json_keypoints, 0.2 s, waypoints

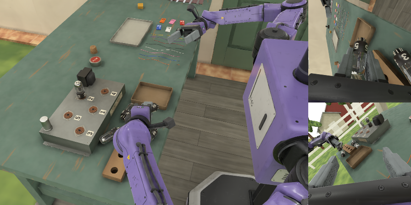R 376 -417 124, 61 79 -7, 71 -58 -41, 94. L 448 -36 91, -5 -89 -44, -7 45 -89, 28. Camera 351 507 697, 10 -69 -72, -99 -14 0
{"right": {"points": [303.3, -511.9, 132.3, 335.6, -383.9, 147.1, 416.3, -449.6, 100.7]}, "left": {"points": [453.9, 71.6, 144.5, 446.7, -25.0, 69.8, 449.8, -46.4, 112.5]}}

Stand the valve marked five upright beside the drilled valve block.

{"right": {"points": [303.3, -511.9, 132.4, 335.6, -383.9, 147.3, 416.3, -449.6, 100.8]}, "left": {"points": [473.6, 75.2, 145.1, 461.4, -22.9, 74.5, 451.0, -38.3, 108.0]}}
